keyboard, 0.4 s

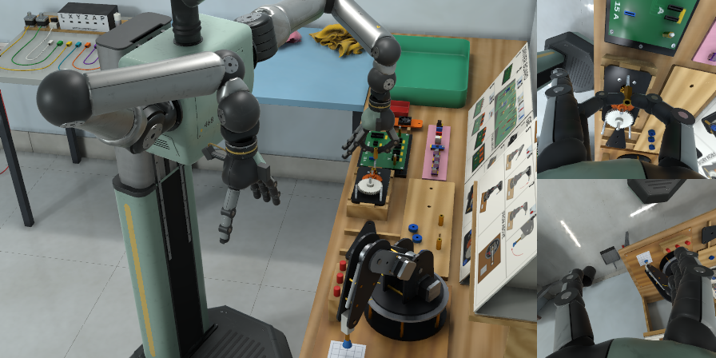R -81 956 1243, 0 100 -1, 54 1 84, 126, tips 0 -75 145, 23 74 147, 0 74 147, -23 74 147. L 253 1252 1896, -4 100 -2, 99 4 -11, 6, tips 0 14 128, 23 -86 142, 0 -9 130, -23 -84 143. Camera 1353, -2 57 82, 100 4 0

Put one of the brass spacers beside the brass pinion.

L> a1 f4 s1 x6
